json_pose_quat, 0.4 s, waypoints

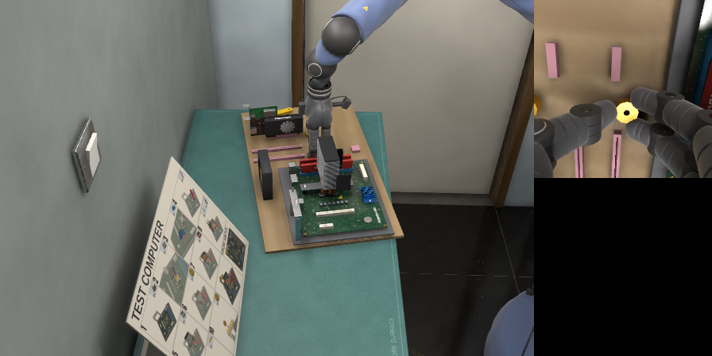R 850 -129 832, 4 4 -100, -22 98 3, 9, tips 0 -17 176, 15 16 178, -15 14 178. Base. Camera 830 1218 1939, 8 -74 -67, -100 -9 -3
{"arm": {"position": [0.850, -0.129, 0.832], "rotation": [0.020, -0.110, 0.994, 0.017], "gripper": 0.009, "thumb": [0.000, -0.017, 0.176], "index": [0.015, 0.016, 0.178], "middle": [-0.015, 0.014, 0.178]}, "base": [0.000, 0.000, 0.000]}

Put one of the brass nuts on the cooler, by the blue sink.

{"arm": {"position": [0.825, -0.125, 0.877], "rotation": [0.020, -0.091, 0.995, 0.026], "gripper": 0.000, "thumb": [0.000, -0.008, 0.173], "index": [0.015, 0.008, 0.175], "middle": [-0.015, 0.008, 0.176]}}
